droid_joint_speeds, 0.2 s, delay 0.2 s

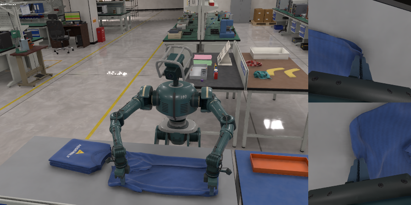R joints 84 25 -95 48 91 -81 -66, 616 -243 844, -1 1 -100, -100 1 1, 3. L joints 87 24 -104 46 99 -77 -69, 620 254 837, 0 0 -100, 100 0 0, 4. Torso joints 357. Base. Camera 1748 193 1875, -89 -18 -41, -18 98 -4

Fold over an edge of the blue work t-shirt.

[0.12, 0.27, 0.02, 0.56, -0.08, -0.04, 0.30, 0.95, 0.17, 0.39, -0.03, 0.81, -0.18, 0.15, 0.43, 0.95, 0.000, 0.000, 0.000, 0.00]
